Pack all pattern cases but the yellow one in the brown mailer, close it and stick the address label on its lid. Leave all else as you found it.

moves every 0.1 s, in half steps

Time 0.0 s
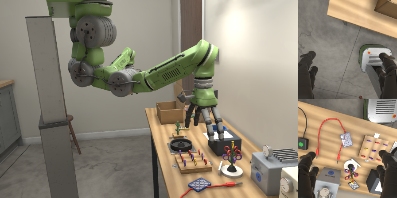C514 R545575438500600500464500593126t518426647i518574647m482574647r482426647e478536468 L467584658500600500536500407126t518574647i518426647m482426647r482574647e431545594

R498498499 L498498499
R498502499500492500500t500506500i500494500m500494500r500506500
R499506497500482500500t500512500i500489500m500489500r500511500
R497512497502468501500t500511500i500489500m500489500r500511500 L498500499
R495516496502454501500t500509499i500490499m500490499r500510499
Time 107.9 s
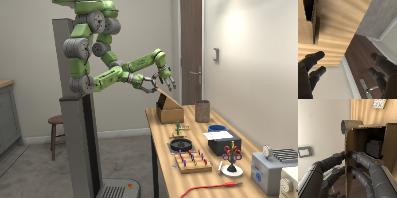C514 R509572615591540511460591494000t518494646i518508646m482507646r482493646e417547539 L533577663523584549455465582096t518556647i518444647m482444647r482556647e446543660

R498502499501500496500 L521514460510476528500
R496504499501500490500 L531520447510476528500
R496506499502500482500 L541528431511476524500
R496508499503500476500 L549532419509476519500e616448432
R494510498504500474500e502504494 L547534418506478514500e610452432
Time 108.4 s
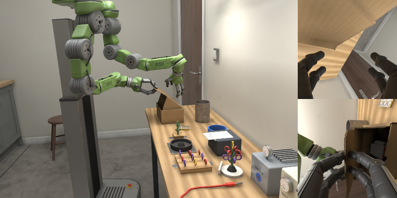C514 R508573615596527512474596496000t518494646i518508646m482507646r482493646e418548537 L543584646492580559448446566096t518556647i518444647m482444647r482556647e476531645

R492514500505500472500e509500497 L539536424505482510500e596454436
R492514500505500472500e506498500 L521544446501490504500e562476455
R491514501503500476500 L503552476
R491512501502500482500t500512495m500484493r500516492 L489546496
R492508504502500486500 L483530501
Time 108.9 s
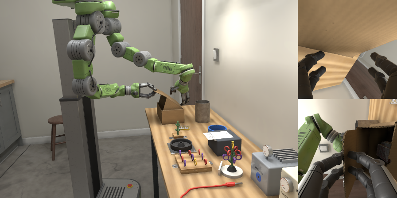C514 R507576615599506512494600498000t518493647i518508645m482507646r482492646e421549538 L546595636485579560445443561096t518556647i518444647m482444647r482556647e490527635

R495514503501500490500 L487516502
R495526503500500492500
R497536501502500494500 L495504503500500500500
R502542501502500494500t500514494i500488495m500486494r500518491
R508542502501500496500
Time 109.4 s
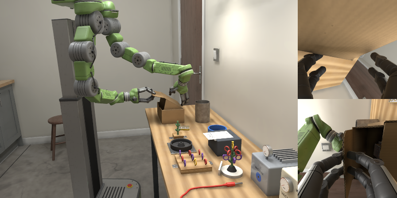C514 R505583615599498513502600500000t518493648i518506645m482505646r482492646e422551540 L546596636486579559444444561099t518556647i518441646m482444647r482556647e489529635

R514542502501500496500t500514493i500490496m500488495 Li500503501
R520540502499500496500 L494506500i500504501
R522538503499500496500i500487494m500485493r500516492 Li500505501
R522532503
R522526505t500510495i500486493m500484492r500511494 Li500504500
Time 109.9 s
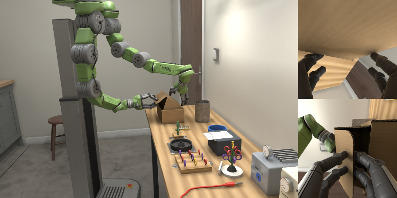C514 R510593615599494513506600500000t518495646i518511647m482510648r482494645e423554547 L546596636486579559444444561097t518556647i518443647m482444647r482556647e489529635

Rt500504499i500493497m500492497r500505498
R506502502500502506500t500499501i500498499m500498499r500500501
R502500501499500510500t500498501i500499499m500498499r500499501
R502502501498500514500t500497500i500499499m500499499r500498501 Li500504501
R502506501498502518500t500497500i500499499m500499499r500497501
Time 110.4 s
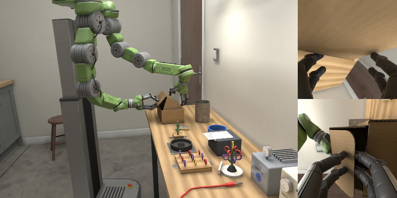C514 R511594615599500512500600499006t518492647i518514648m482514649r482492645e422554547 L546596636486579559444444561097t518556647i518443646m482444647r482556647e489529635

R502508501498500520500t500494500i500501498m500502498r500495501 Li500505501
R502508501497500524500t500488500i500508498m500507497r500489501
R502508501497500530500t500485499i500512498m500510497r500484501
R501506503495500536500t500486499i500511498m500509497r500484501
R501504503494500538500t500496500i500503500m500504500r500487501
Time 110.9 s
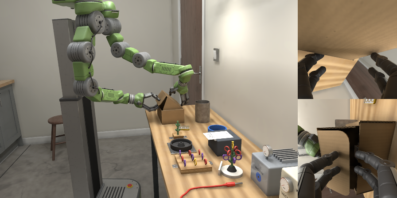C514 R511597615596526512474596496035t518474646i518525645m482523645r482475646e420552544 L546596636486579559444444561097t518556647i518444647m482444647r482556647e489529635

R503502503496500539500t500502501i500498501m500500501
R508500502496500539500e489496509 Le500498500
R508498502494500538500i500499500r500501500e491498516
R507496504494500538500t500502500i500499500m500499500r500504500
R507494504496500539500
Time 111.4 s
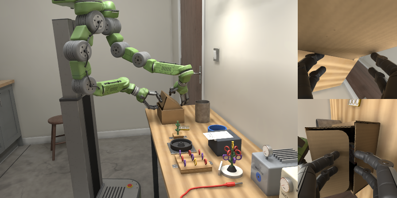C514 R512598615581558510443582492029t518477647i518523646m482523647r482472646e418550546 L546596636486579559444444561096t518556647i518444647m482444647r482556647e489528635

R508494502497500537500r500504501
R505494504498498527500r500504501
Rr500504500
Rt500503499i500494499m500494499r500504499
Rt500499500i500499500m500499500r500502500
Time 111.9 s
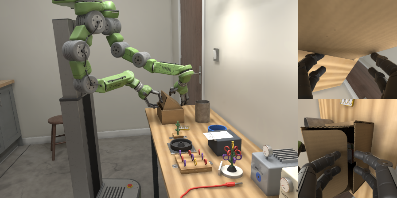C514 R513597615572569509432572491023t518481646i518520646m482520646r482478646e418549551 L546596636486579559444444562096t518556647i518444647m482444647r482556647e489528635

Ri500501500m500501500
hold
R499502502498500506500t500496501 L492502504498498499500
R499506502498500514500 L491504503495492496500
R497510501498500512500 L488506505492490493500i500503500
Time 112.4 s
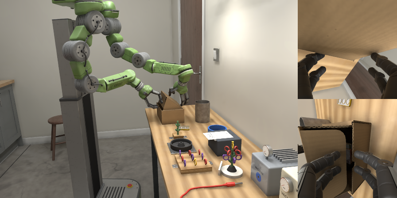C514 R512598615567573508427568491027t519479646i518522646m482522646r482478647e419549552 L545597636485581557441447561096t518557647i518445647m482444647r482556647e488529636

R495512503t500497501 L488506505490490491500
R491510501 L486508506488488490500
R487506500t500496502r500499500 L486508506487488489500t501498500i500501500
R477496499r500498500 L486510506482488490500
R465486497 L486512506478486489500i500499500
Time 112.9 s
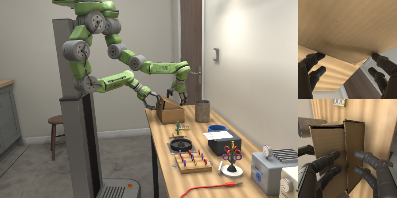C514 R508600615567574508427567490029t519477647i518522646m482522646r482478646e419549551 L543598637488589544430461560096t518558646i518446647m482444647r482556647e482534641

R451474495r500499500 L487514507476486490500t501496501
R439464493t500501499 L489514507476488490500t501496501
R439458493t500503499 L489514507473488492500i500498500
R444456493 L492514506473490492500t501496501
R453462496 L494514506475492494500
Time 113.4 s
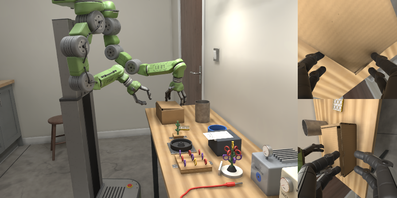C514 R493589613567574508427567490028t519478647i518522646m482522646r482478646e417544540 L541602637491597522422480559096t519556647i518444647m482444647r482556647e475541649

R465472497 L494512505475494494500
R482482498 L496510505478496495500t501497500
L496508505486498498500
R497498501 L497506503492500498500
L496506501496500499500
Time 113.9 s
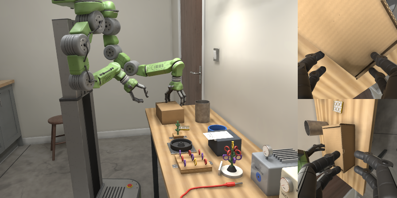C514 R490586613567574508427567490028t519478647i518522646m482522646r482478646e418543537 L541603638493599509420489559096t519556647i518444647m482444647r482557646e472543653

Lt500497500r500499500
Lt499498500
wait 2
R497500501 Lr500498501
R497500503
hold
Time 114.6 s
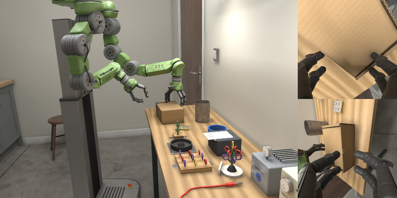C514 R490586613567574508427567490028t519478647i518522646m482522646r482478646e418543537 L541603637492599509420489559096t519556646i518444647m482444647r482557646e472543653

Lt500498501
hold
Lr500497501
L497502503
L499488504
L497468503499502497500t500495500i500504500m500504500r500495500
L491450503498508499500t500491500i500510500m500510500r500491500
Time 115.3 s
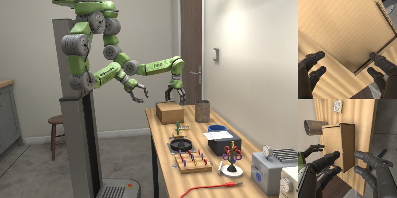C514 R490587613567574508427567490028t519478647i518522646m482522646r482478646e418543537 L541598638493599508421490560090t519552647i518446647m482446647r482553647e471543653

L475446505496522499500t500490499i500512500m500512500r500490499
L453462508494542500500i500512500m500512500r500489500
L440478511492558500500t500496500i500512500m500512500r500489500
L444484512492564500500t500496500i500512500m500512500r500488500
L446484510494566500500t500494500i500512500m500512500r500488500
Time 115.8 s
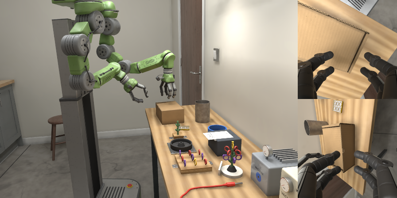C514 R490586613567574508427567490028t519478647i518522646m482522646r482478646e418543537 L528590640497600504457495590061t519541647i518465647m482465647r482536647e459542657

L445482510494564500500t500492500i500512500m500512500r500488500
L442480511494560498500t500488500i500505500m500505500r500495500
L439480512496554499500t500488500i500506500m500505500r500494500
L442482511498542499500t500499499i500504499m500503499r500496499
L456486507498528499500t500496498i500512497m500512497r500488497
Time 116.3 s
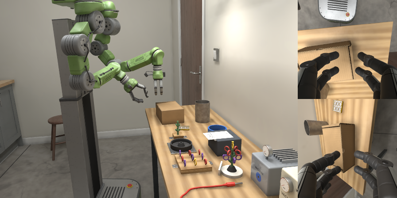C514 R490586613567574508427567490028t519478647i518522646m482522646r482478646e418543537 L513585643500600500505500600038t519530646i518476646m482475646r482525646e442540662

L472492504500516500500t500496500i500501500m500502500r500498500
L487496502t500496500i500503499m500503499r500497499
L497500501t500502501i500496501m500496501r500504501
Lt500501501m500498501r500502501
Lt500496499i500504499m500504499r500496499
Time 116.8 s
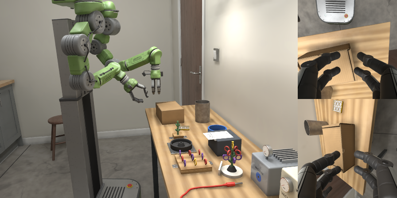C514 R490586613567574508427567490028t519478647i518522646m482522646r482478646e418543537 L511584643500600500509500600034t519527646i518477646m482477646r482523646e439539663

Lt500490498i500512497m500512497r500488497 B500499500
Lt500501500i500498500m500498500r500501500 B500494500
Lt500502501i500494502m500494502r500506502 B500486500
L497498495500500500500i500492502m500492502r500508502 B500477500
R499500491502500501500 L499498491 B499469499
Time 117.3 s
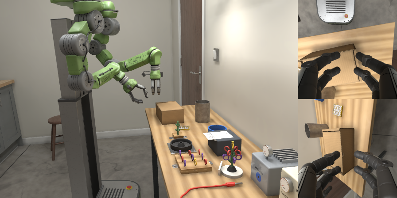C514 R489586607567574508427567490028t519478647i518522646m482522646r482478646e418543532 L510584637500600500509500600031t519524646i518477646m482477646r482523646e438539657

B499461499
B499455500
R497498497 B500450500
B499446499
B499442499
